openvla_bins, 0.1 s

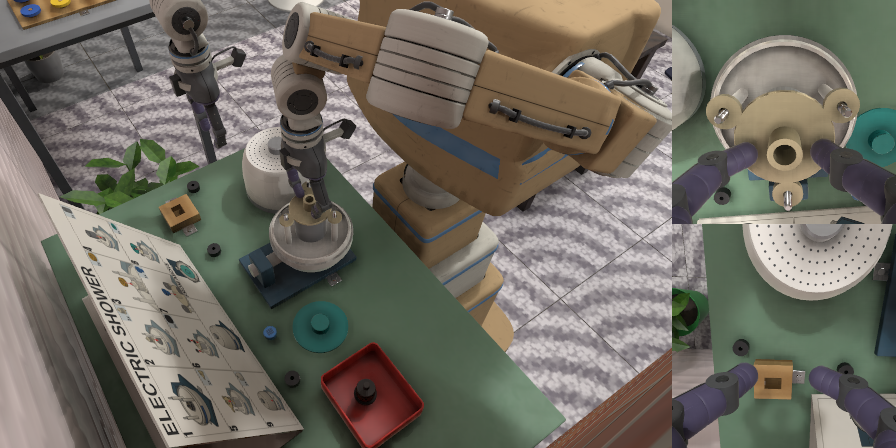R -219 -161 922, 0 59 80, 55 67 -50, 33, tips 0 -25 146, 0 24 147. L -47 -38 867, 1 60 80, 55 67 -50, 34, tips 0 26 146, 0 -25 146. Base. Camera 831, 0 -60 -80

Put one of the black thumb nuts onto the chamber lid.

128 134 124 128 128 128 67 128 128 128 128 128 128 128 124 123 128 128 128 71 128 128 128 128 128 128 128 128 128
